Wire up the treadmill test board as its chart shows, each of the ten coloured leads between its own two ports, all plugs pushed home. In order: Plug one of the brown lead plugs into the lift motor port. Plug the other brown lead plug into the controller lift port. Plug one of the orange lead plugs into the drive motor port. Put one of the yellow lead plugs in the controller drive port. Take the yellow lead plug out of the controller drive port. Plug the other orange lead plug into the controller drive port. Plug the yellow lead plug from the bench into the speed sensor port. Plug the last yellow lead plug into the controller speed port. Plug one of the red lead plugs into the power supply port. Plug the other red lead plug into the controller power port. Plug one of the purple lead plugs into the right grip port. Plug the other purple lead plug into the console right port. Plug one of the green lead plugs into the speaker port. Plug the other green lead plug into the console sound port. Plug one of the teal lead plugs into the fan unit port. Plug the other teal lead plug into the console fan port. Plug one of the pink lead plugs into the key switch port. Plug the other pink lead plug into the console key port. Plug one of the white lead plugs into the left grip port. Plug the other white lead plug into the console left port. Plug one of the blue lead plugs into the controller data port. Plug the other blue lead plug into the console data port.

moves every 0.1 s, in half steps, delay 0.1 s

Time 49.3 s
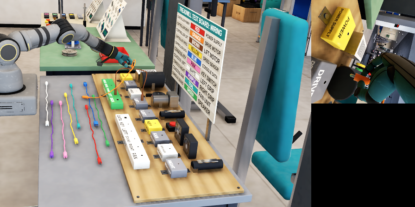C523 R484665748571558461548500588001t513529590i516547591m505538552e410606675

R510548469t505521487i504481486
R510524461t504517490i503484490
R508508460t503513494i502488494m500501499
R506500468t503511494i502489494
R505496477
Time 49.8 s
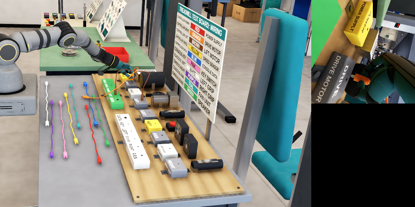C523 R487675742572557462547500588002t513528591i515547592m505538552e412609673

R504496486t503512494m500500501
hold
hold
hold
hold
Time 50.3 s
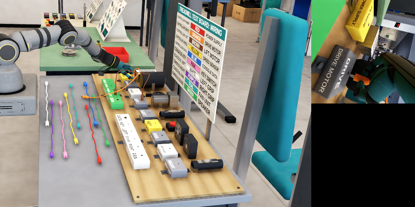C523 R487675739572557461547500588002t513528591i515547592m505538552e413607672

hold
hold
R499498497
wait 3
R503502499502500501500
R503506502504500500500
R502510501
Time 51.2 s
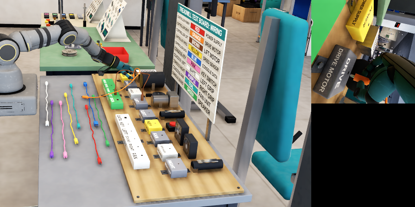C523 R487675739572558461547500588002t513528591i515547592m505538553e413607672

R500510500
R497506498
R495504497
R495504497t502513494i503488492
Rt502515492i503486490
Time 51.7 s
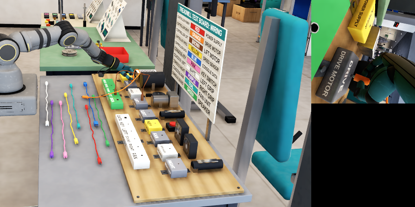C523 R487677740572558463547498588002t513528590i515547592m505538553e413608672

Rt503517491i504484489
Rt504519489i504482487
Rt504521488i504481486
Rt505523486i505479484
R498504496
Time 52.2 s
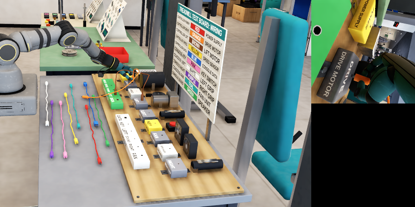C523 R487677740572558463547498588001t513528590i516547592m505538553e413608672

R494510494
R494518494t505522486
R494524494
R494528494
hold
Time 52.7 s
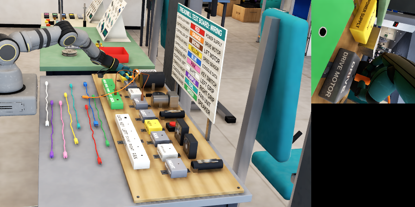C523 R486678740572558463547497588001t512529590i515548592m505538553e413608672

R496516495
R498508496
R498504496
hold
hold
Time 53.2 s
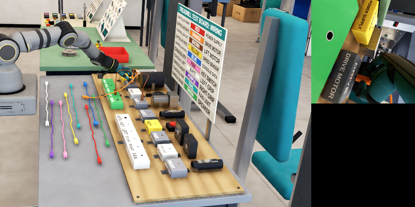C523 R486678740572558463547497588001t510530590i515548592m505538553e413609672

hold
R497506493500494500500
R495508492500488500500e511490483
R496510491499476502500e517482473
R495514492499470502500
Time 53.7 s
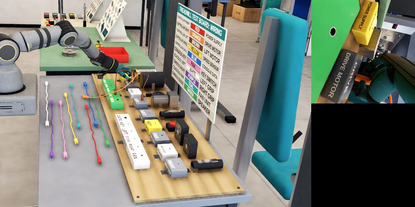C523 R486678740574558466544497590001t511530590i515548592m505538553e414608671

R495516492499478502500
R495518492499496502500
R497514493499516502500
R497512493499530502500
R499512494499534502500
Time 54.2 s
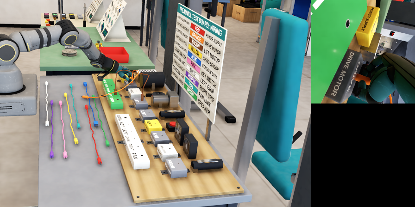C523 R486679740576558471537497593001t511530590i515548592m505538553e415606669

R499512494499530502500
R499508494498512503500
R499504494498496503500
R497502493499488502500
hold
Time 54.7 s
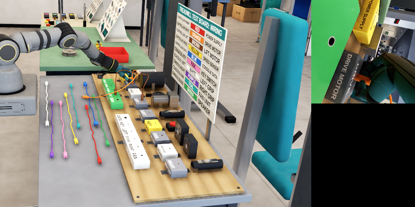C523 R486679739571559461550497586001t511530590i515548592m505538553e413610673

hold
hold
hold
R499502494t503511494i503487493
R499500494t499500500i500499500
Rt500499500i500501500
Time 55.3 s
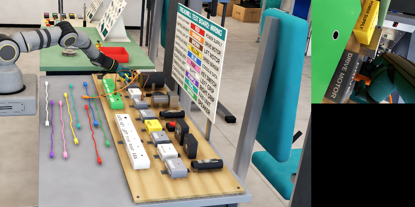C523 R486679739572559463547497588001t512530590i515548593m505538553e414608672

R498498496t500498500i500501500
R493494500t500498499i500501499
R486484503t500497500i500501499
R479456508t500493501i499507498m500499504
R471426508t501495501m500500505
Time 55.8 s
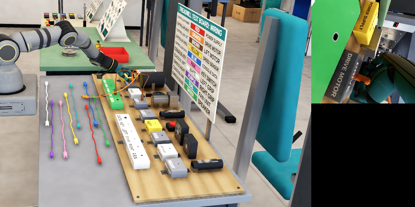C523 R485678739572559463547498588006t512527590i515552593m505538553e414607671

R463394503t502497500i500504499m500500505
R450376492m500500505
R431372482i500499500m500499504e478392460
R414380475t501500500m500499503e469394455
R416404476m500499502
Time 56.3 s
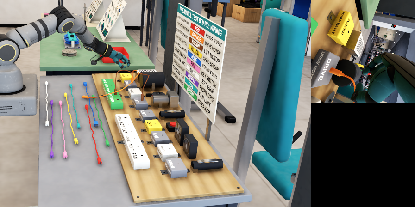C523 R478661740572559464547497588013t513522590i514558591m505538559e411590667

R435430480
R462460485
hold
hold
R499498497
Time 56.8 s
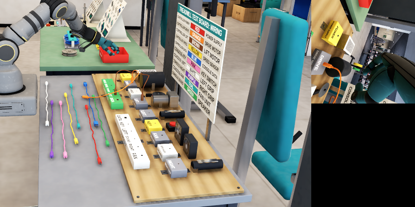C523 R464644736572559464547497588012t514522590i514557591m505536562e406578661

hold
hold
B498503500
B493511500
B485523499
B477534499
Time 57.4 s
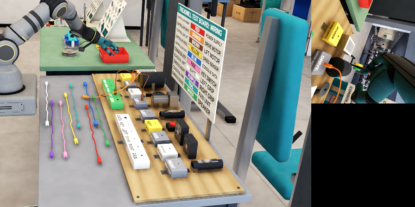C523 R463644737572559463547497588012t514522590i514557591m505536562e404577663

B471543499
B467550499
B465554498
B465554498
B467550499
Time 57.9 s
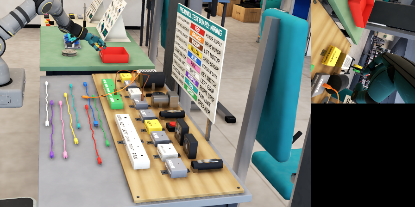C523 R446644752572559463547498588012t514522590i514557591m505536562e385577680

B471544499
B476535499
B483525499
B492512500
hold
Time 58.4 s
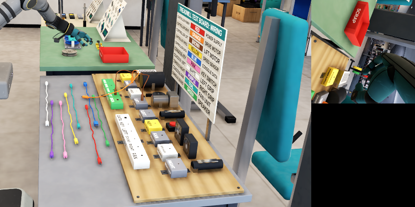C523 R425644771572558462548498588012t514522590i514557591m505536562e367577697

hold
hold
hold
hold
hold
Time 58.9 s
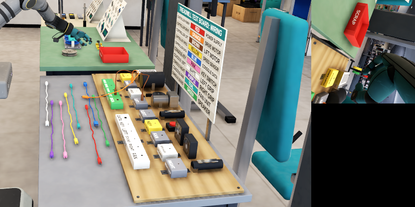C523 R425644772572559463548498588012t514522590i514557591m505536562e366577698

R499498487506502506500t500501500i500499500
R497496475514506511500t500502500i500498500
R493494451527510521500t500501500i500499500
R490494430536514532500t500502499i500498499
R488494410547516541500t500499500i500500501
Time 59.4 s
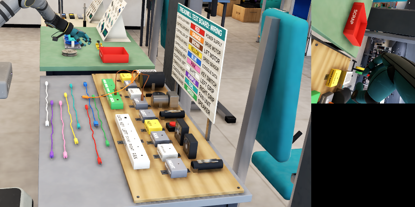C523 R424644767566567466551493586010t514523590i514556591m505536562e366575694

R488492398555518548500t500499500i500500501
R494494393560518552500i500501500
R504496389561520553500
R519500387562520551500e462466410
R534504382561522550500e475482416
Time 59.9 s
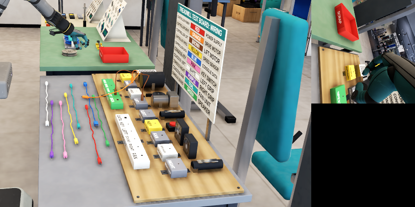C523 R422644748535593492565482573011t514523590i514556591m505536562e359562674

R542512373556524550500
R541518363553526547500
R528528357547526546500e486498463
R511540358542528543500e493502462
R484558372537526540500e501508458
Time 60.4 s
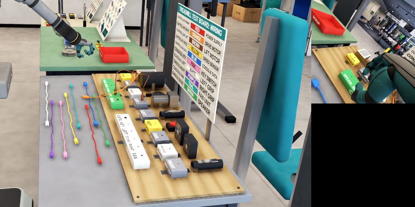C523 R428648722503596526583483553011t514523590i514556591m505536562e355560660

R459576389535526538500
R435594412539524536500
R420606431540524534500
R423608447539522529500
R433602456533518523500
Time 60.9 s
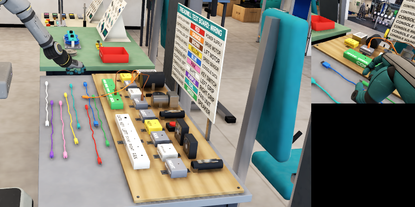C523 R417665702486584552594495533011t514523590i514556591m505536562e357565647

R452584467524510515500
R469562478514506509500
R484536488
hold
R499506497
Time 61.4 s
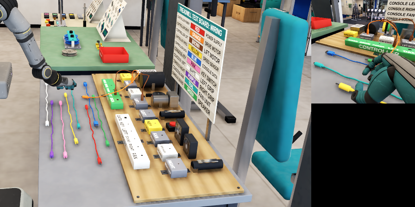C523 R409679697483575564596499526011t514523590i514556591m505536562e364577635

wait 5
R502498501
hold
hold
R498508511502500501500
R494518520503500502500
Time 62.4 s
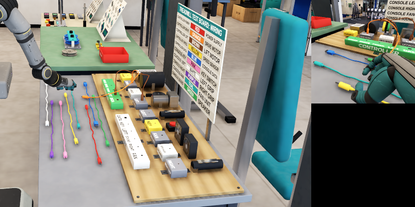C523 R409679696483575564596500526011t514523590i514556591m505536562e364577635

R492534535506500502500
R490546546508500503500
R489550547508500503500
R489548543
R492538528
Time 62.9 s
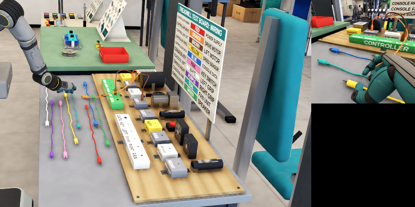C523 R407686704481572567596500527011t514523590i514556591m505536562e371585635

R497526517t500502500i500498500
R497516508t500504500i500495500
R501510503
Rt500503500i500495500e500512493
Ri500495500
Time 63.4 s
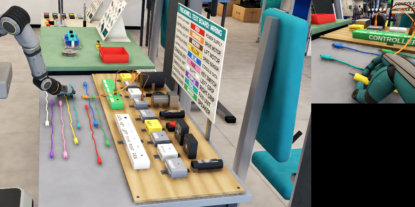C523 R406691707481571568596500526007t514525590i515553591m505536561e375590636

R499504502502500501500t500502500i500495500
Rt501501499i501497498
Rt501510495i502490493m500501500
Rt503517490i504484488m500500498
Rt503519489i504483488m500500498
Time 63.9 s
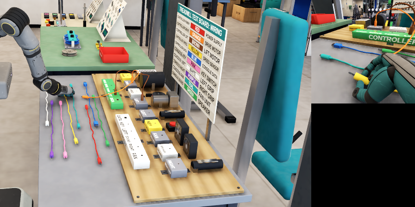C523 R407692707481571568596500526003t515527590i515549591m506536560e374591635

Rt503520488i504482489m500500498
R500500500m500500498
R500498500m500500498
R500490500t502516491i503485491m500500498
R500480500t501512494i502488494m500500498
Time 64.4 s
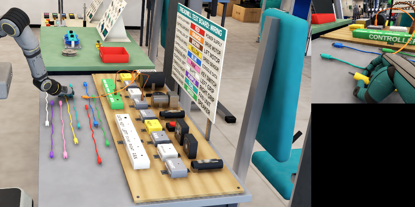C523 R406692708481571568596500526001t515529589i516547591m506537556e375591635

R500464500t501508496i501492496m500500498
R500452500i501491495m500500498
R500452500m500501498
R500460500
hold
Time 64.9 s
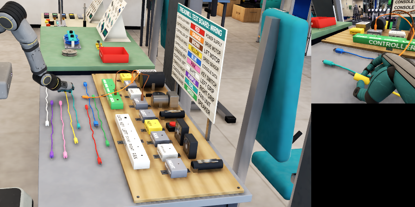C523 R406685708481571568596500526002t514528590i515548591m506537553e371585636

R500488500
hold
hold
hold
R508486503496496500500
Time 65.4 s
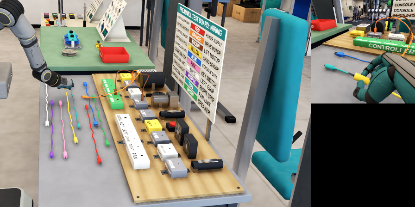C523 R406682708481571568596500526002t514528590i515548591m506538552e369582636

R516468505491490499500
R528438508482480495500
R536414513473472490500
R549398516461464483500t502511495i502490494
R557392522453460473500t502513494i502488493
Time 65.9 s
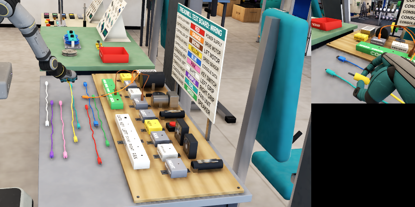C523 R409674709477576560594501535002t514528590i515548591m506538552e365575640

R564402526447460464500t502509496i502491495
R566414530447462457500
R568434531447468453500
R567448528448472448500t502510495i499490494
R566466527447474445500t503512494i500488492
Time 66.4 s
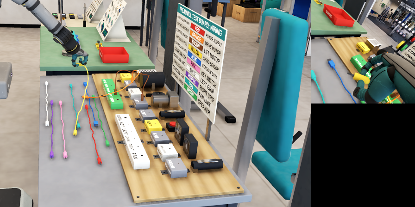C523 R424655713490598519579495562002t514528590i518547592m506538552e356560660

R561480527446476443500t503515492i501486490
R555498525446478443500t503517491i502485489
R551514525447480441500t503519489i504483488
R547528523447480441500t503520488i504482487
R547536520447480441500
